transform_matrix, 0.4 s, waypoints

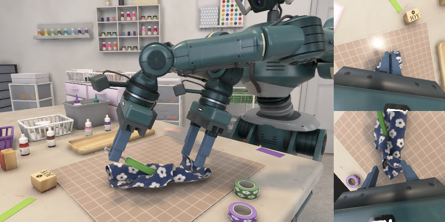R 513 46 62, 34 -15 -93, -42 -91 0, 60. L 671 -30 89, 31 -28 -91, -46 -88 11, 5. Base. Camera 889 360 271, -67 -71 -21, -73 68 -1
right matrix: 0.843 -0.420 0.336 0.513 -0.391 -0.907 -0.153 0.046 0.369 -0.002 -0.929 0.062; gripper: 0.060
left matrix: 0.833 -0.456 0.312 0.671 -0.380 -0.883 -0.275 -0.030 0.401 0.111 -0.909 0.089; gripper: 0.005
base: 0.000 0.000 0.000

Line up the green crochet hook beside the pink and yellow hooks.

right matrix: 0.842 -0.421 0.337 0.516 -0.392 -0.907 -0.153 0.045 0.370 -0.003 -0.929 0.063; gripper: 0.070
left matrix: 0.833 -0.456 0.312 0.670 -0.380 -0.883 -0.275 -0.030 0.401 0.111 -0.909 0.089; gripper: 0.000
